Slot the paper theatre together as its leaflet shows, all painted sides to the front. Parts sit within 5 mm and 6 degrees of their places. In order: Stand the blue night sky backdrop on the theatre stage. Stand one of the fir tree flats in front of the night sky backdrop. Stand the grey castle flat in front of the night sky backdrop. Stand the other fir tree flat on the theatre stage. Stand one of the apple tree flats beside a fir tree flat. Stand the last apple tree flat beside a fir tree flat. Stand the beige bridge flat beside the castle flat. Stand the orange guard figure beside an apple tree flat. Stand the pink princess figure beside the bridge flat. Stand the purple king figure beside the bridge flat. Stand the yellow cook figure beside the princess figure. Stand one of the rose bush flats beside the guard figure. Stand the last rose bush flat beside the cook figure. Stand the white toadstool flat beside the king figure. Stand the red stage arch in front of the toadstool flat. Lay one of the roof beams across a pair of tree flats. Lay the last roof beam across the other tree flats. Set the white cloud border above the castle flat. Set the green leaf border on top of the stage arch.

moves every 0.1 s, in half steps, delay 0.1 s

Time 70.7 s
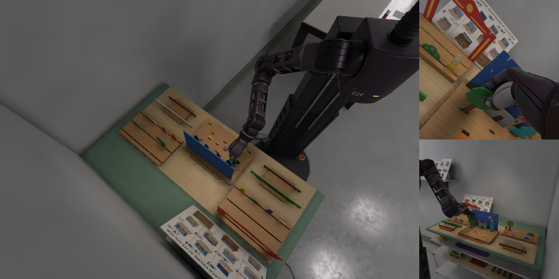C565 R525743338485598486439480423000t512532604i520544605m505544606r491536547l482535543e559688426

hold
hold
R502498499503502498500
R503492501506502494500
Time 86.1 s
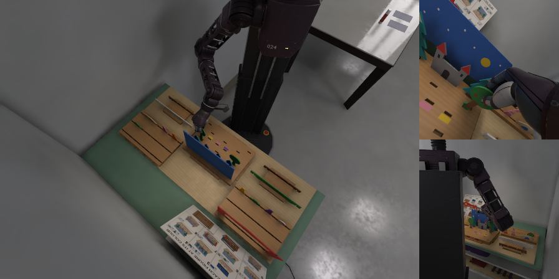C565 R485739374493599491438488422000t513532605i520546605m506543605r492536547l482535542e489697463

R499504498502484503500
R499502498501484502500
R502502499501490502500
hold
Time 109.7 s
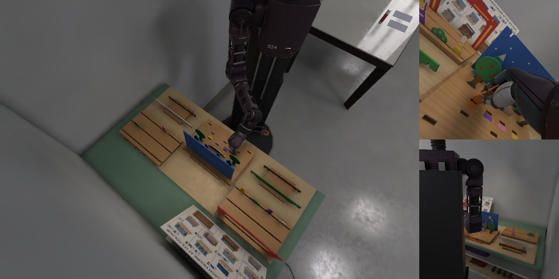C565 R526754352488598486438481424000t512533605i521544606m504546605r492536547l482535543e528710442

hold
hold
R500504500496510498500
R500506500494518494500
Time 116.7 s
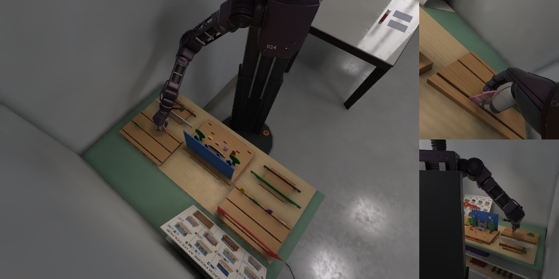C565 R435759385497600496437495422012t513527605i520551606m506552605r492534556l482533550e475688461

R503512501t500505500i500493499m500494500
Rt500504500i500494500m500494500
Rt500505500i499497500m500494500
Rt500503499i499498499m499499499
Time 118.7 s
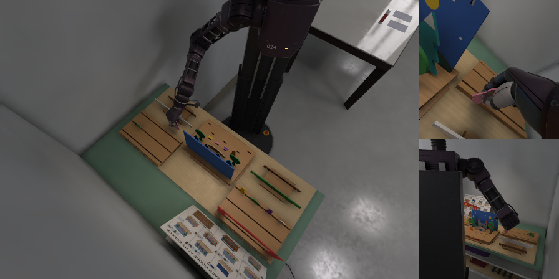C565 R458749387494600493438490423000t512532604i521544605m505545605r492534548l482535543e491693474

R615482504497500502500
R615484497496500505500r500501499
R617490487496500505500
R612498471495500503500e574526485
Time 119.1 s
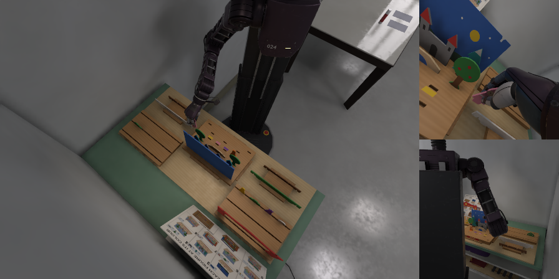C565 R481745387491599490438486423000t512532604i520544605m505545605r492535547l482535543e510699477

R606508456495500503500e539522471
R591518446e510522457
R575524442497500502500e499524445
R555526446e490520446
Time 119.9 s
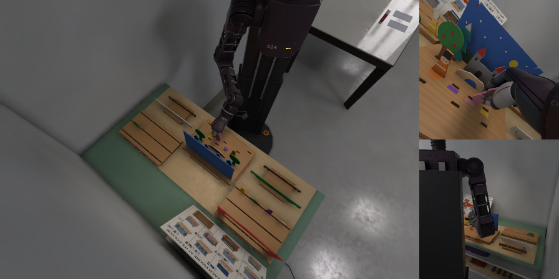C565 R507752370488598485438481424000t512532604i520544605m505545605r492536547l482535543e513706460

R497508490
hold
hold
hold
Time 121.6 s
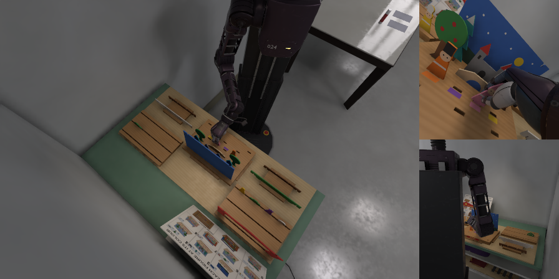C565 R505758367482596478437471428000t512533604i520544605m505545606r492536547l482535543e514707459

hold
hold
hold
R502500499t501506498i499496498m500497498
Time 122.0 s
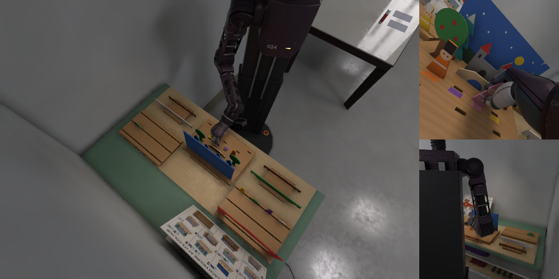C565 R505759367482596477436471429000t512533604i520544605m505545606r492536547l482535543e514707458

R503498501t500501500i500499500m500499500
Rt500498500i500502500m500502500
R504498502t500496500i500504500m500504500
R504496502t500494500i501507500m500507500r500500501l500500501
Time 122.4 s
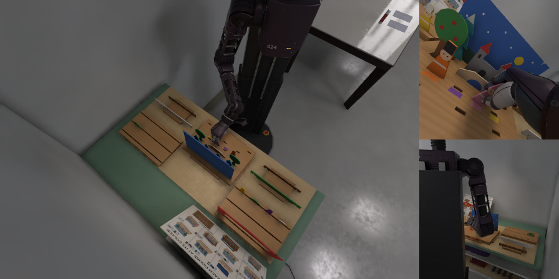C565 R505759367482596477436471429004t512530604i521546605m505547606r492536547l482535543e514707459

R505492502i500506500m500505500r500499503l500498502
R504480500t500498500l501498505
R502464499i499501500m500500499r500499505l500499503
R500446500t501501500l500500502
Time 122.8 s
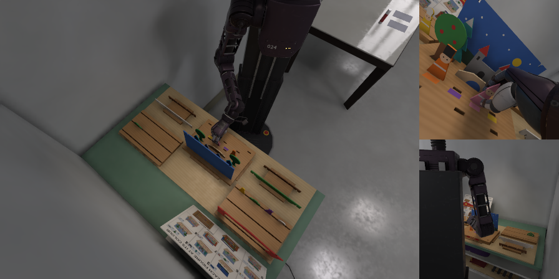C565 R506755368482596477436471429013t512526604i520552605m505552606r492534551l482533547e514707460

R502434499l500500501
R506434503r500500502l500500501
R509442508t500498500i500502500m500502500l500500501
R512464514r500500502l500500501e497496511
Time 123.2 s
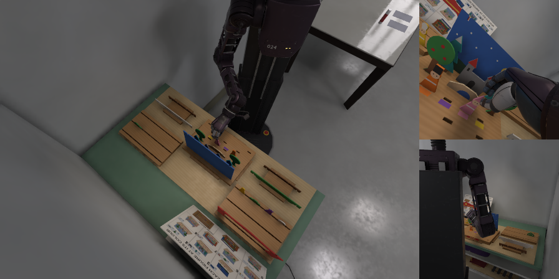C565 R506742369482596477436471429013t513527605i520552605m505552605r492534554l482534548e513706462

R514480513l501499502
hold
R505498502l500500501
Rl500500501
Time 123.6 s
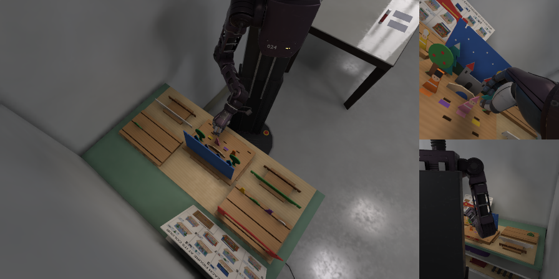C565 R508739371482596477436471429016t512525605i520554606m505554605r492534555l482533550e513705463

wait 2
B501503500
B503511500
B506524500
B509536500
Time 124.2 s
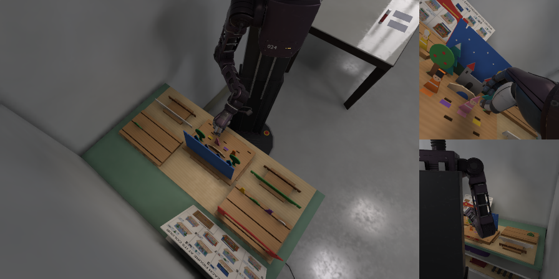C565 R510740370482596477436471429016t512525605i520554606m505554605r492534555l482533550e518706461

B512546500
B514554500
B516561500
B516563500
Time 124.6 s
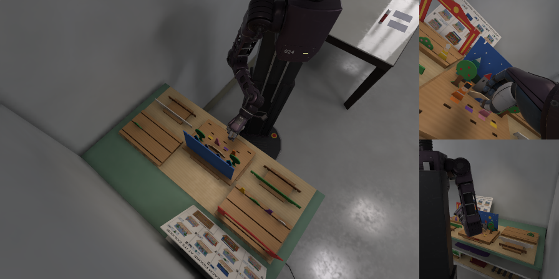C565 R531739361482596477436471429016t512525605i520554606m505554605r492534555l482533550e539706453

B516561500
B515559499
B514554499
B512545500
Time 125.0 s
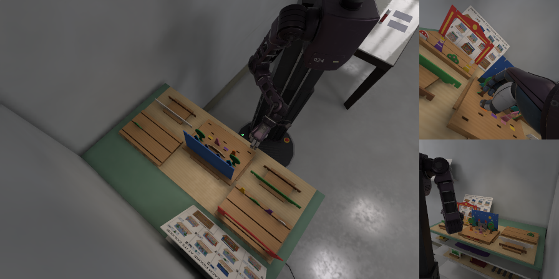C565 R555740351482596477436471429016t512525605i520554606m505554605r492534555l482533550e563705443

B509534500
B506522500
B502510500
hold
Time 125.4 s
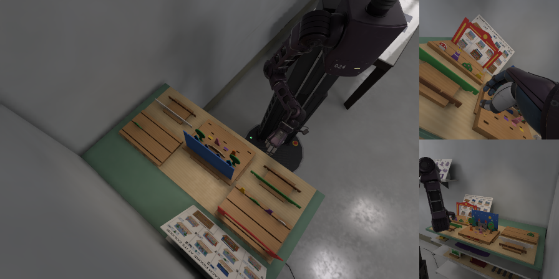C565 R569739346481596477436471429016t512525605i520554606m505554605r492534555l482533550e573705439

hold
hold
hold
hold
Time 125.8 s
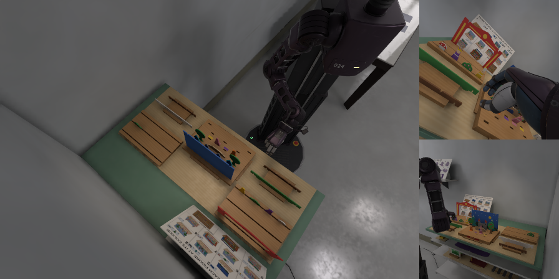C565 R567740347482596477436471429016t512525605i520554606m505554605r492534555l482533550e573705439

R503504498
R500516500e500516500
R500532500e500534500
R502546499e500546500
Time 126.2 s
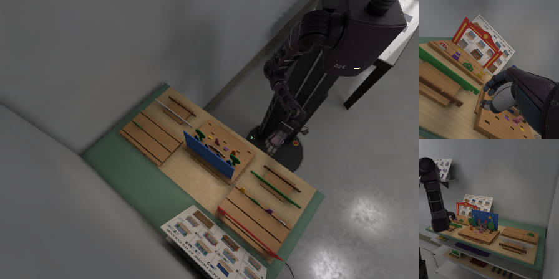C565 R568742346482596477436471429016t512525605i520554606m505554605r492534555l482533550e573708439

R503554498e500546500
R503552498e502544499
R502548499e500544500
R502542499e500544500
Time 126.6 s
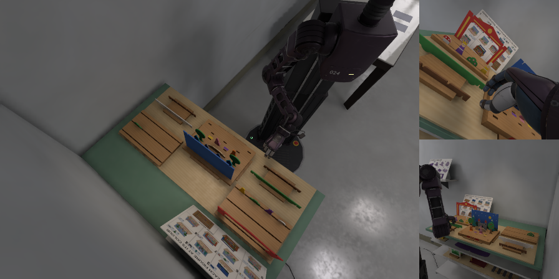C565 R568752346482596477436471429016t512525605i520554606m505554605r492534555l482533550e573718439

R502530499e497544499
hold
hold
hold
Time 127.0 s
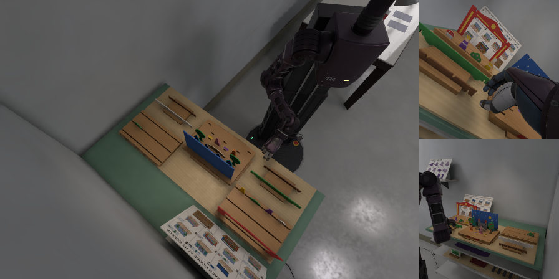C565 R568757346482596477436471429016t512525605i520554606m505554605r492534555l482533550e573723439

hold
hold
R500496479502500499500
R500492459503500498500
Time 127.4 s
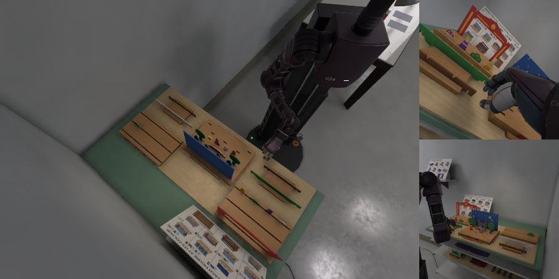C565 R568757346482596477436471429016t512525605i520554606m505554605r492534555l482533550e573723438

R500486431507498496500
R499482413508498493500
R498478400509498492500
R498476395509498492500e496504383
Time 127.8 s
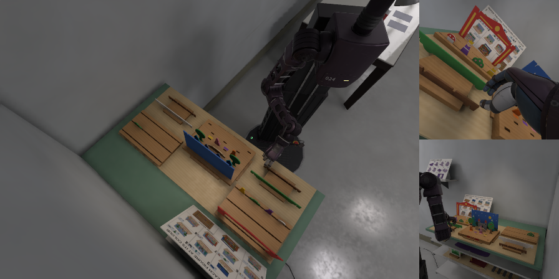C565 R567754332485597481436476427016t512525605i520554606m505554605r492534555l482533550e574727421

R499476393509498492500e497494380
R497476394509498492500e499484381
R498474391509496492500
R500476394509496492500
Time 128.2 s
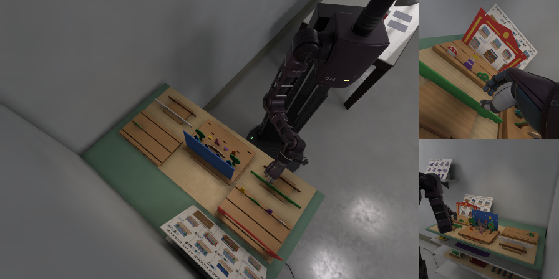C565 R567750311491599488436485425016t512525605i520554606m505554605r492534555l482533550e574724396

R497478398509498495500
R493482403506498494500
R491488415504498495500
R489494432504498495500
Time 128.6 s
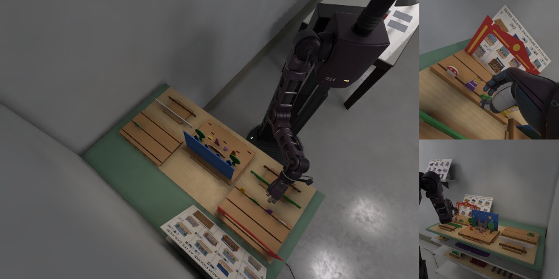C565 R566746290495600494436493423016t512525605i520554606m505554605r492534555l482533550e575715376

R490502453
R488506470500500500500
R492506486
hold
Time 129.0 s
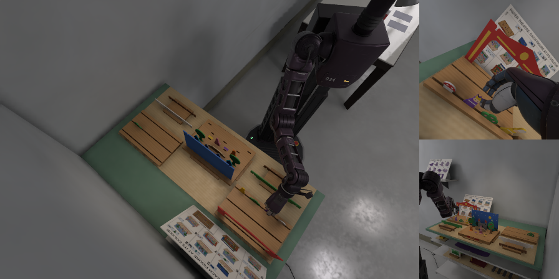C565 R563747281497600496437495423016t512525605i520554606m505554605r492534555l482533550e575711369

hold
hold
hold
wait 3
R502518503
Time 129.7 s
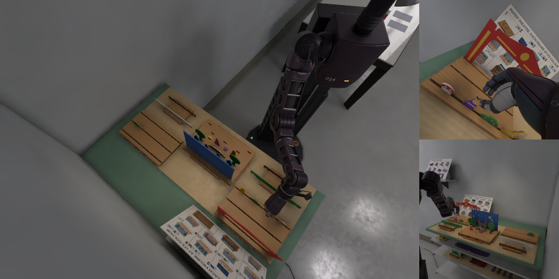C565 R563747281497600496437495423016t512525605i520554606m505554605r492534555l482533550e575711369

R502538503
R504556502
R504558502t500505500i500494500m500496500
R504550502
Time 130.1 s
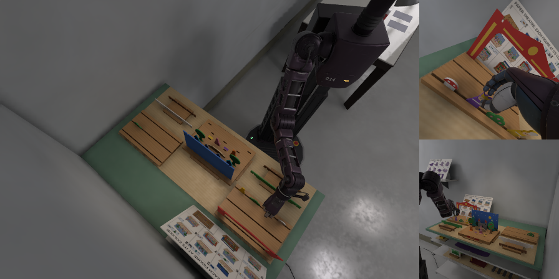C565 R563757281497600496437495423015t513526605i520553606m505553605r492534555l482533550e576711369

R504534502t500505500i500494500m500495500
R504516502t500505500i500494500m500495500
Rt500505500i500494500m500495500
R501500502t500505500i500494499m500495500
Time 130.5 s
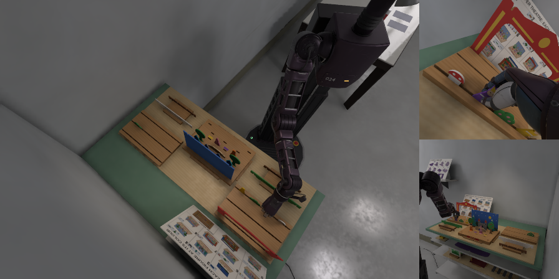C565 R563761281497600496437495423002t513531605i521546606m505547605r492534555l482533550e576711369

Rt500500499i499498499m500495500
Rt501506498i498496498m500499499
Rt501511496i498494498m500498498r500500498l500500498
Rt502515495i498493498m499497497
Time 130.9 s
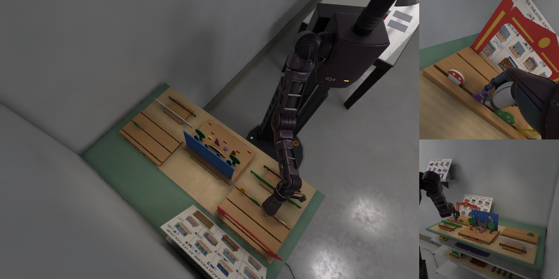C565 R563761281497600496437495423001t513532605i520544606m505545605r492534555l482533550e576711369

Rr500500497l501500498
R503498501t501513495i498492497m499495497l501500498
Rr500500498
Rm500495498r499500498l500500498
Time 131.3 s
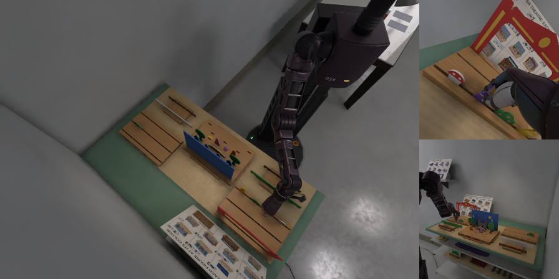C565 R563761281497600496437495423000t512533604i520544606m505545605r492534552l483533547e576711369

R504486502
R502466503r500500498l500500498
R498454522
R494454554498500501500r500501498l500501498e477532552
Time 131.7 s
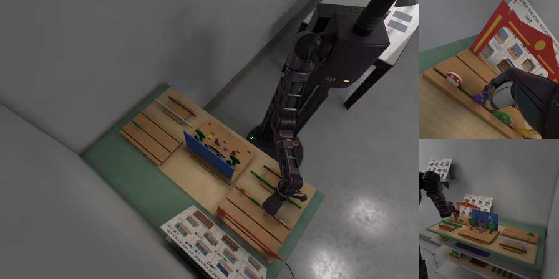C565 R563757282496600496437495423000t512533604i520544606m505545605r492534550l482533545e576712370

R486462586
R482474607498500504500
R482480614498500504500r500501498l500501499
R483484616498500504500
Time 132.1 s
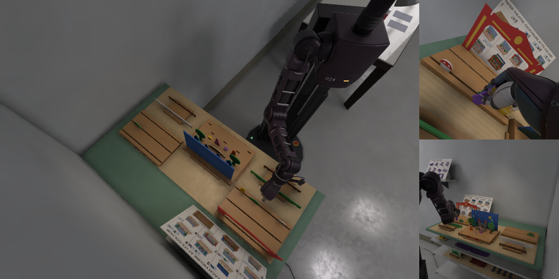C565 R559750302495600494437492423000t512533604i520544606m505546605r492535548l482534544e570721389

R483484616498500504500
R483484616498500504500e490520612
R483484616e503514611
R481484617499500503500e516508613
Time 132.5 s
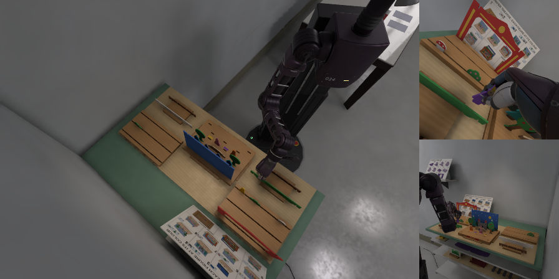C565 R556747324493599491437489423000t512533604i520544606m505546605r492536547l482535543e568725411

R473488614498500504500e513500617
R463492608498500504500
R446498599498500504500
R429504586498500504500
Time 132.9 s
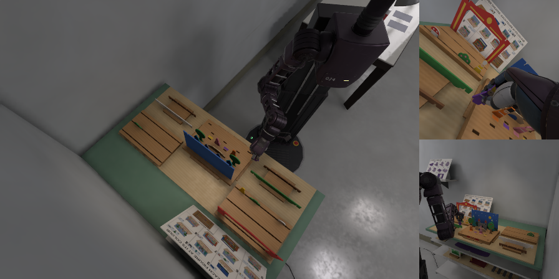C565 R548745346491599489438486423000t512533604i520544606m505546605r492536547l482535543e567723434

R417512572498500504500
R409516558498502504500
R411518546498502504500
R419520532497500502500
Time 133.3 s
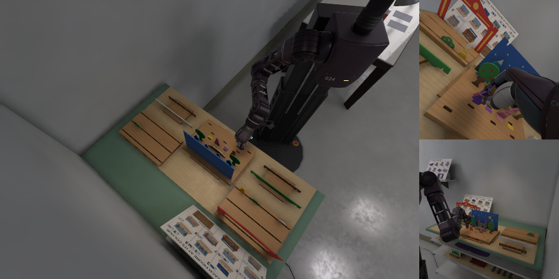C565 R530748359489599487438483424000t512533604i520544606m505546605r492536547l482535543e559715449

R434520521497500502500
R448520509
R461520499
R472520491e481496490
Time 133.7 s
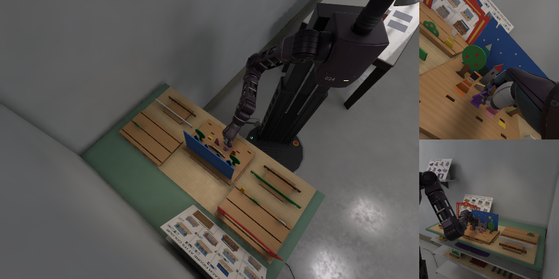C565 R518752362489598485438481424000t512533604i520544606m505546605r492536547l482535543e553711451

R482514489e485498490
R494508494e494500494
R501502497e499500498
hold
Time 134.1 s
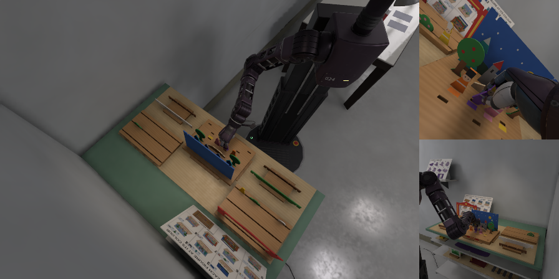C565 R516754360488598485438481424000t512533604i520544606m505546605r492536547l482535543e552711450

hold
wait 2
R502500495
hold
Rt502512496m500494497r500501500
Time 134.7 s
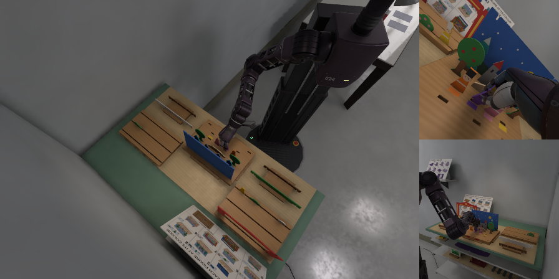C565 R516754360488598485438481424000t512533604i520544606m505546605r492536547l482535543e552711450

hold
hold
R501502497498510501500
R499506494497518499500
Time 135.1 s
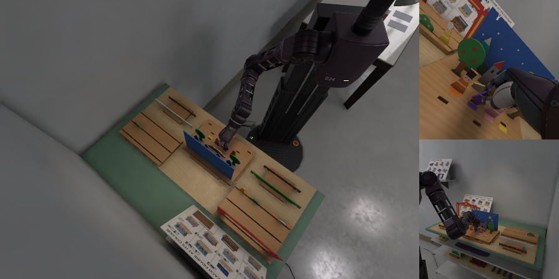C565 R516754360488598485438481424000t512533604i520544606m506545605r492536547l482535543e553712449

hold
R501502497499506498500
R502500499
hold
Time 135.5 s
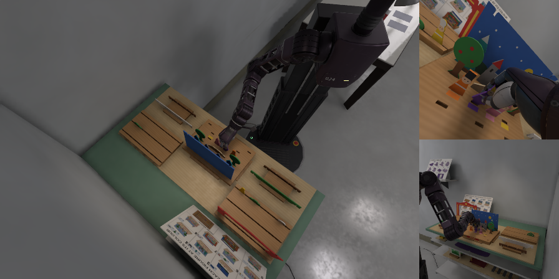C565 R515755359488598485431481430000t512533604i520544606m506545605r492536547l482535543e556714447

hold
hold
R502500499
R500504500
R500506500
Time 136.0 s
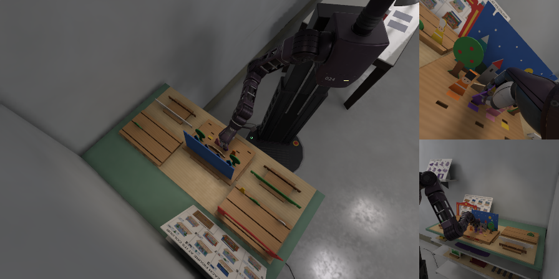C565 R515755359488598485431481430000t512533604i520544606m506545605r492536547l482535543e556714447

R502508499498500501500
R502506496496500505500
R501506497492502507500
R501506497491502508500
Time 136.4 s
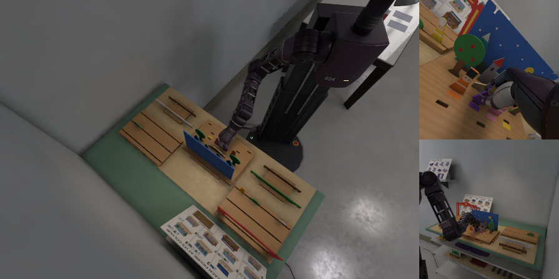C565 R515757359486597482432477431000t512533604i520544606m506545605r492536547l482535543e558715447

R502508499492502507500
R502510499494500506500
R501508497496500505500
R501508497498500504500t503512496i498494498m499493496
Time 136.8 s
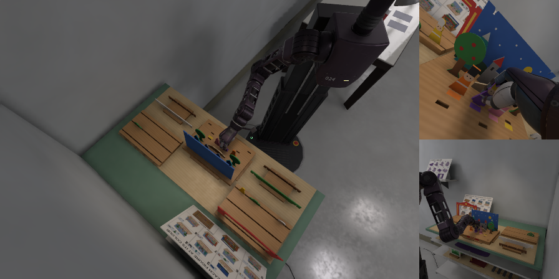C565 R515758359482596478432472432000t512533604i520544606m506545605r492536547l482535543e562717448

R501506497
hold
hold
R501500497t502510497i499495498m500495497
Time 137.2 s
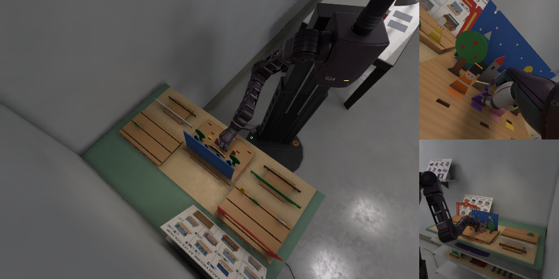C565 R515759359481596477432471432000t512532605i520544606m505545605r492536547l482535543e562717448

R502498499t501503499i500498499m500498499
Rt500499500i500501500m500501500
R504498500t500497500i500503500m500503500
R505496502t500495500i500505500m500505500
R505492502t500494500i499509500m500506500r500498502l500500502
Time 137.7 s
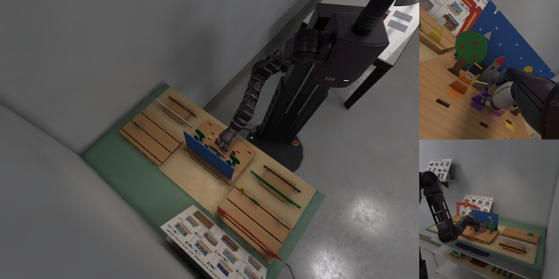C565 R515759359481596477433471432004t512530605i520546606m505548605r492536547l482535543e563717448

R503474501t500497500i500506500m500504500r500499503l500499503
R502454499m500501500r500498505l500498505
R502428496r500500504
R506414490502500499500r500500502l500500502
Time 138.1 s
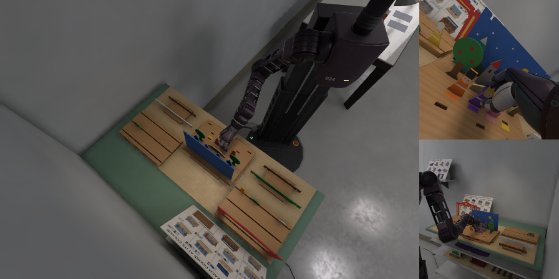C565 R516752359481596477432471432014t512526605i520552606m505552605r492534551l482533547e560715450

R519416469505498497500r500500502l501500501e454492475
R532426443507496496500t500498500i500502500m500503500l501500501e450504443
R543446418509496492500e458516409
R549464408511496491500m500502500r500500502l500500501
